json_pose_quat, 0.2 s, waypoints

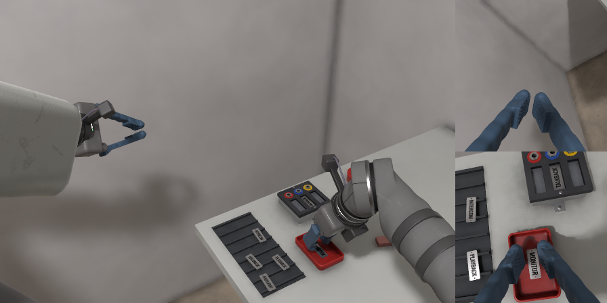R 645 -48 33, 26 41 -87, 84 -54 0, 18. L 635 371 176, 87 -15 -48, -49 -45 -75, 5. Camera -6 -247 718, 70 43 -58, 49 -87 -5
{"right": {"position": [0.645, -0.048, 0.033], "rotation": [0.119, -0.850, -0.464, -0.221], "gripper": 0.018}, "left": {"position": [0.635, 0.371, 0.176], "rotation": [0.211, -0.713, 0.479, -0.467], "gripper": 0.005}}

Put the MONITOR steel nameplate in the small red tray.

{"right": {"position": [0.645, -0.048, 0.052]}, "left": {"position": [0.634, 0.371, 0.176], "gripper": 0.007}}
